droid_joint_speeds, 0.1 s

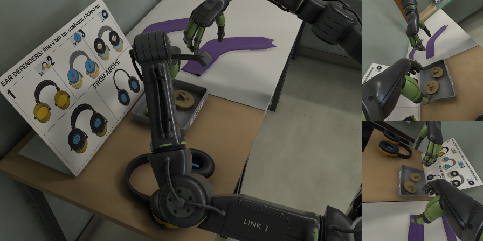R joints 100 18 -72 33 -72 89 125, 630 -140 161, -1 0 -100, 26 97 -1, 80, tips 15 -1 125, 21 94 126, 4 94 125, -13 95 121, -28 96 107. L joints 84 21 -47 70 81 -84 -17, 594 68 172, 7 -9 -99, -49 86 -11, 80, tips 15 1 124, 21 -95 125, 4 -94 125, -13 -94 121, -27 -93 108. Torso joints 229. Camera 135 601 760, 43 -54 -72, -78 -63 1

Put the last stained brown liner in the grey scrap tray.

[0.00, 0.00, 0.00, 0.00, 0.00, 0.00, 0.00, 0.17, 0.000, 0.000, 0.000, 0.000, 0.000, 0.000, 0.000, 0.000, 0.000, 0.000, 0.000, 0.000, 0.000, 0.000, 0.000, 0.01, 0.04, 0.02, 0.06, 0.02, -0.04, 0.03, 0.17, 0.000, 0.000, 0.000, 0.000, 0.000, 0.000, 0.000, 0.000, 0.000, 0.000, 0.000, 0.000, 0.000, 0.000, 0.000, 0.000]
